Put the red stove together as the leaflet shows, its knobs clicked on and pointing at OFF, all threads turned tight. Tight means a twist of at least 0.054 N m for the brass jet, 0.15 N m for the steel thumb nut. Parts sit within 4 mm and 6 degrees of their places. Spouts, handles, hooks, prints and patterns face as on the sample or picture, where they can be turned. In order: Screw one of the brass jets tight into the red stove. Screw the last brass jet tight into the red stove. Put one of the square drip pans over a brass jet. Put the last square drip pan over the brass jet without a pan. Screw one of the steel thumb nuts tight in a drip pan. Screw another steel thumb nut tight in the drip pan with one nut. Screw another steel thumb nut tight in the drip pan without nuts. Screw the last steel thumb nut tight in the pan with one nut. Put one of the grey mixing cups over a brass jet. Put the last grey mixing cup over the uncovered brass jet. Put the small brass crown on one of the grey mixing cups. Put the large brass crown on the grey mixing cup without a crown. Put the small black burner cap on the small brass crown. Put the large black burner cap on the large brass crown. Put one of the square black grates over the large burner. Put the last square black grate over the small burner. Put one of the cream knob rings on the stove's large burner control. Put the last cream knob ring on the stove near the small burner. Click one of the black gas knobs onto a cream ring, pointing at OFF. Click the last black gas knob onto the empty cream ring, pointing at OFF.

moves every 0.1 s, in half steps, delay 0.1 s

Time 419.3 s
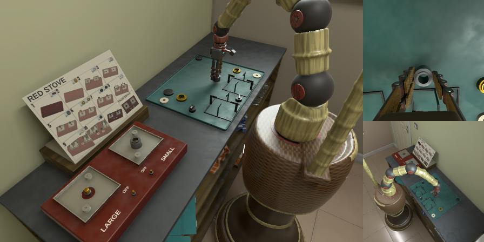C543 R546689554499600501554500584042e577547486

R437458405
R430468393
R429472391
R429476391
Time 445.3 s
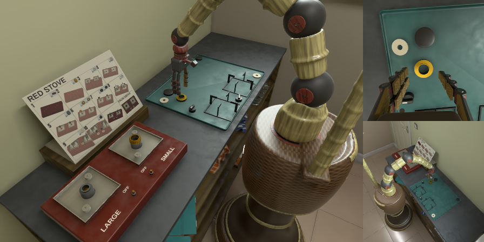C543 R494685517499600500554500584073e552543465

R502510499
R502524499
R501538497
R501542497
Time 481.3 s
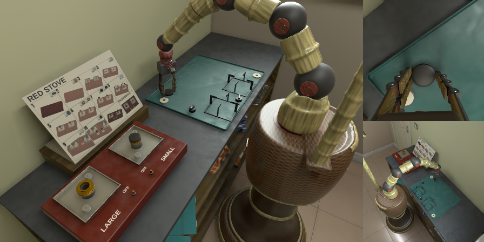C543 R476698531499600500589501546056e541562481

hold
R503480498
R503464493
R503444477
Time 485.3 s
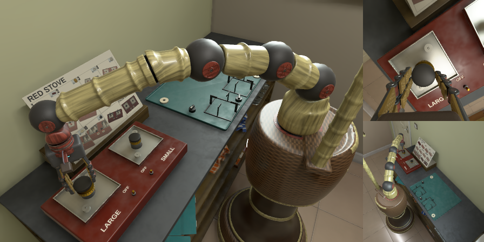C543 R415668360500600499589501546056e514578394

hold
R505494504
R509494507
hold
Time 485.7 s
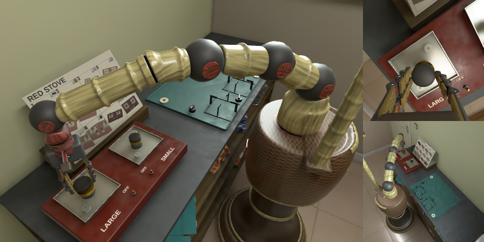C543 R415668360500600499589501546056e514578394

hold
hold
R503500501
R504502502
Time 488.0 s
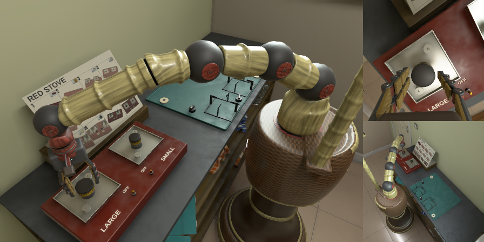C543 R415672361500600499589501546068e514579394

hold
R505480501
R507464503500500500460
R515444514501498502460
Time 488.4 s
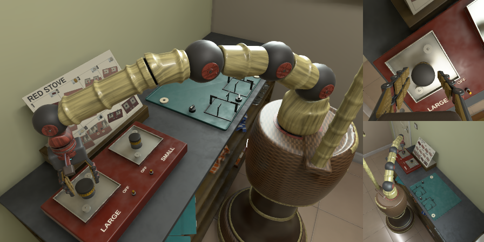C543 R415670361500600499589501546068e514579394

R532440530500496500460
R553448554500492500500
R572466574500490500460
R584482587500490500463
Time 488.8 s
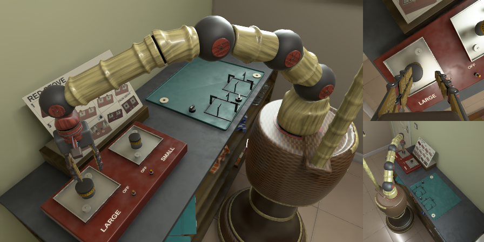C543 R423660368499600500587501550051e520565398

R592490592500490500500
R598496595501490497500
R598496595501490497500
R598496595501490497500
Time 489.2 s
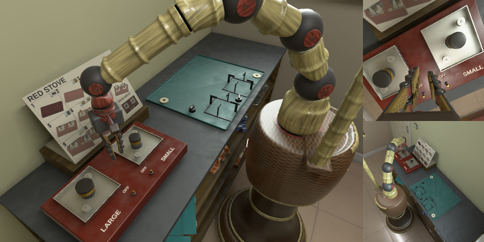C543 R442659388498600499583502556018e534546408

R600496594502488499500
R602498593502488499500
R602498593501488497500
R602500593501490497500
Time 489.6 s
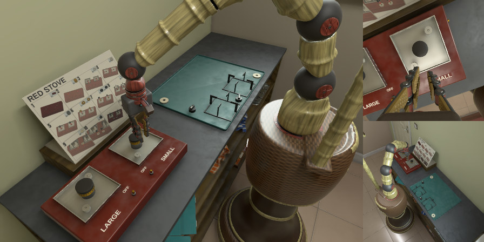C543 R462659408498600499578502562019e550533418

R602502593503490498500
R603504592503488498500
R604506589501488497500
R604506589501490497500
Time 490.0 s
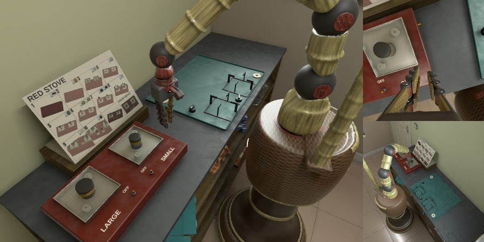C543 R484660427498600500573501569019e565525426

R604508589502490499500
R604508589502488499500
R606508588501488497500
R605506587503490498500
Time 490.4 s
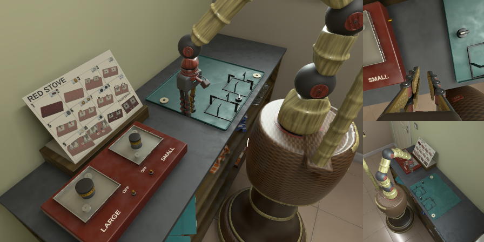C543 R506663446498600499567502574019e579520432

R607508586503490498500
R608508585502488499500
R607506586502488499500
R608506585502488496500
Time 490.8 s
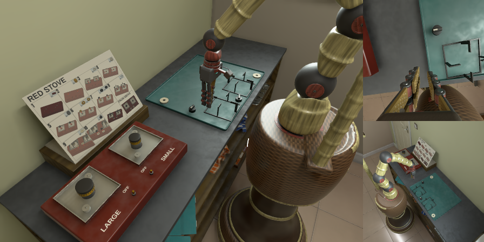C543 R528665463498600499561502579019e592518435

R609508582502490496500
R604514578503490498500
R594518572503490498500
R576524557502492496500
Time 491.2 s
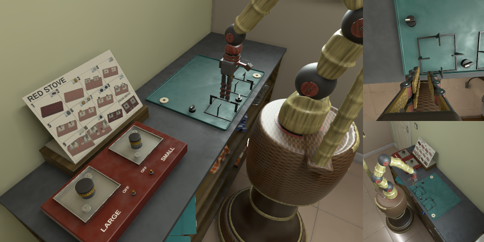C543 R550668480498600500554501584019e600517436

R556530543502494496500
R534530526502496499500
R517524513502496499500
R506512506
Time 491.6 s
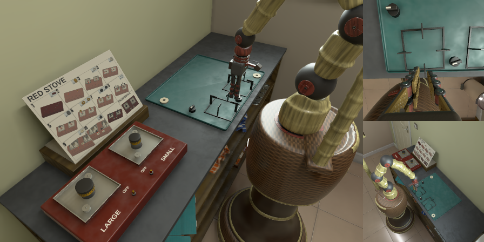C543 R560674488498600500551501586019e600519442

hold
hold
hold
hold
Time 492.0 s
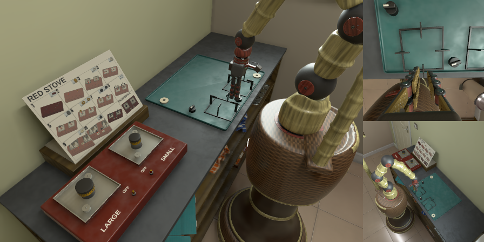C543 R561676488499600500550500586019e599520443

R500498500
R498498497
R498498497
hold
hold
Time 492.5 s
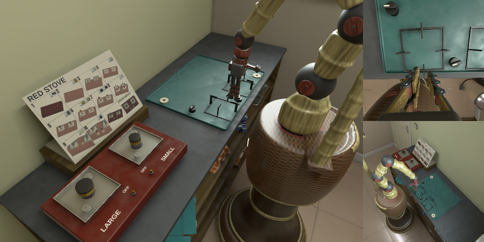C543 R560676488499600501550500587019e598520443

R503508501
R504520502500498500500
R501530502
R501530502
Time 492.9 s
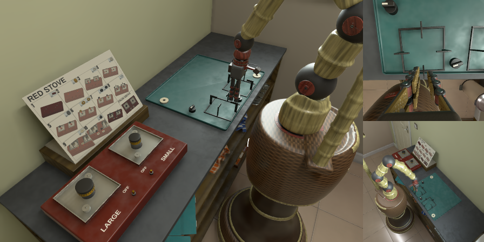C543 R560679488499600500550500587019e597521445

R502528499
R503522498
R502514499
R502508499
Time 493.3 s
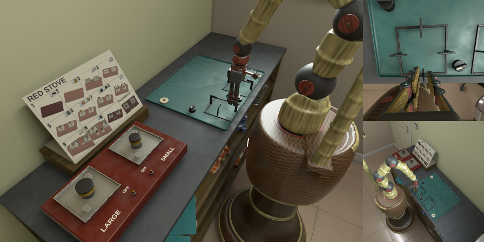C543 R560685488499600500549500587019e593523450

R502502499
hold
hold
R502498499500500500481
hold
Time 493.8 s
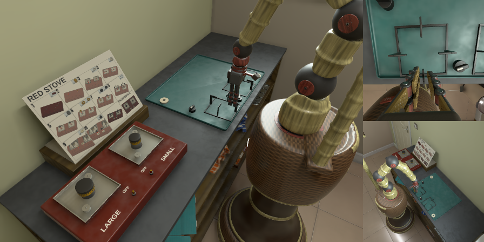C543 R560686488499600501549500587019e592524451

hold
hold
hold
hold
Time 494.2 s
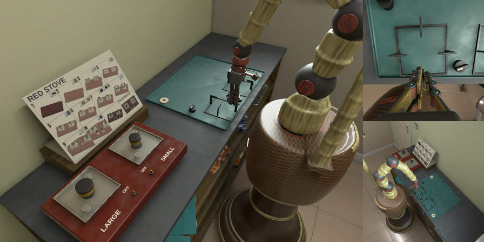C543 R560686488499600500549500587004e592524451

hold
R502496499
hold
hold
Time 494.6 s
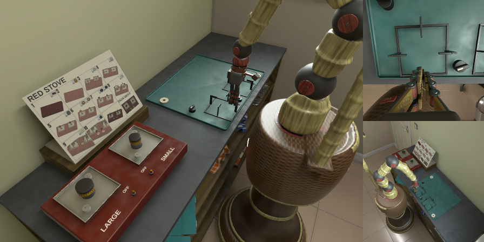C543 R560686488499600500549500587003e592524451

hold
hold
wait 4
R502482499
R502464499
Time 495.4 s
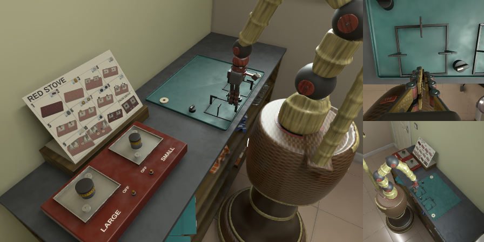C543 R560686488499600500549500587003e592524451

R498440497
R491424489
R461420470
R428428450
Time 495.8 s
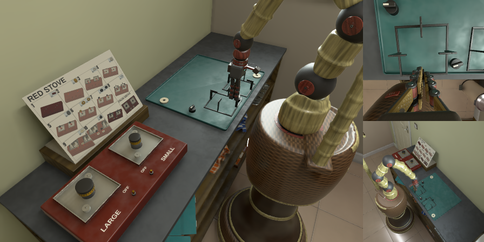C543 R559675487500600500549500587003e598519443

R406442435
R398456430
R398464426
R400464425498502504500
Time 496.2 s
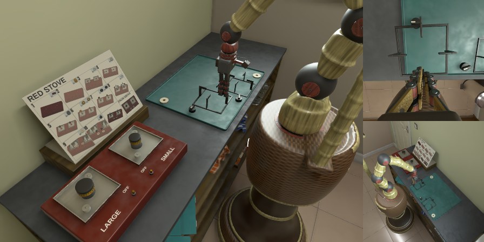C543 R541663475501600501549499587003e599516435

R402464421
R402466421
R401466419499500503500
R403466418
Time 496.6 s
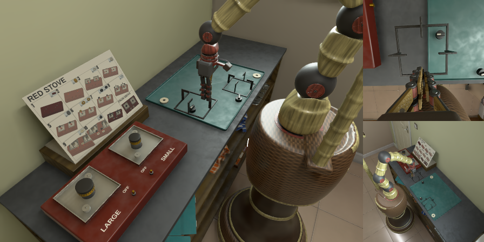C543 R520657459500600501550499586003e593516433

R403466416
R405468414498502504500
R407472413
R408476412
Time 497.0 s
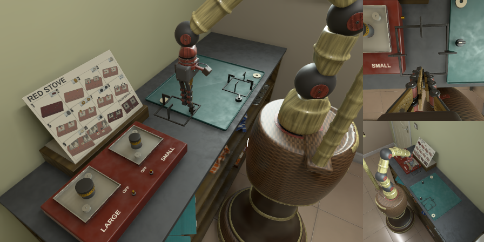C543 R500650441501600501551499586003e583517430

R409482410
R408486408
R410490407
R412494406
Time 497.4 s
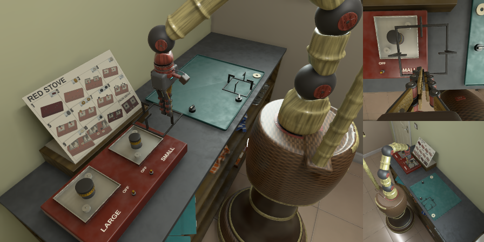C543 R480647421500600501551499586003e569521424

R412496403
R416498401498502504500
R417496400
R419496399
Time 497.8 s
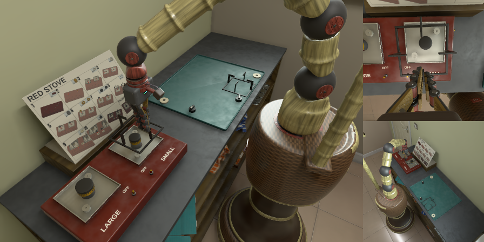C543 R462647401500600500551500586003e554529416

R418496397499500503500
R420498396
R423498397
R425500398
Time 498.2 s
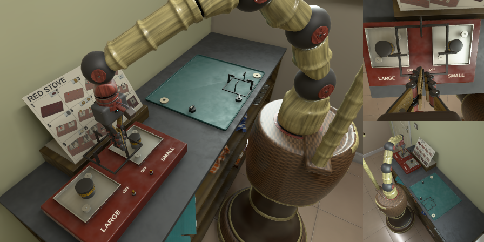C543 R444647379501600500552499586003e540540406

R432508401498502504500
R442520411
R461540437
R480554466
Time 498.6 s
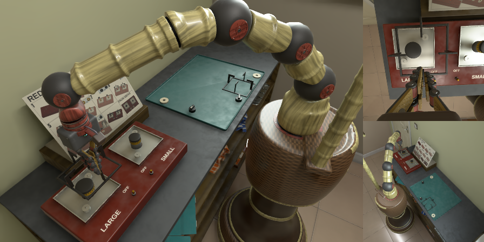C543 R430649358501600500553500585003e527556395

R494554490
R500542500
R502528503
R504516502
